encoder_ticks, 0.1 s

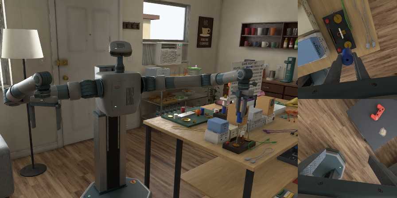R joints 110 104 -82 130 104 -114 68, 285 -544 234, 0 0 -100, -63 -78 0, 128. L joints 98 55 -80 65 -93 107 -84, 667 546 251, 0 0 -100, 100 -8 0, 31. Torso joints 655. Base. Camera 1618 -765 712, -81 53 -24, 54 84 3
3304,3233,1111,3532,3236,752,2822,128,3165,2671,1134,2787,991,3261,1089,31,655,0,0,2048

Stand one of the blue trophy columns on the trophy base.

3305,3233,1111,3533,3237,752,2822,128,3151,2672,1134,2798,992,3245,1098,25,655,0,0,2048
